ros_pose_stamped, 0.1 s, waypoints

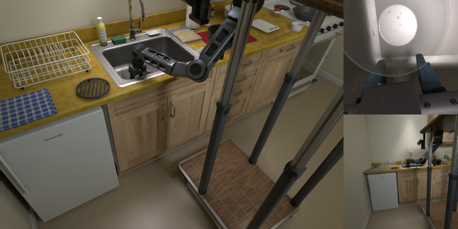R 636 459 846, 20 3 -98, 14 -99 0, 53. Camera -497 946 1723, 60 -40 -69, -53 -85 4
pose: {position: {x: 0.6359, y: 0.4594, z: 0.8460}, orientation: {x: -0.993, y: -0.068, z: -0.100, w: 0.008}}
gripper: {position: 0.0530}

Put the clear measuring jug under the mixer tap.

pose: {position: {x: 0.6355, y: 0.4594, z: 0.8468}, orientation: {x: -0.993, y: -0.068, z: -0.100, w: 0.008}}
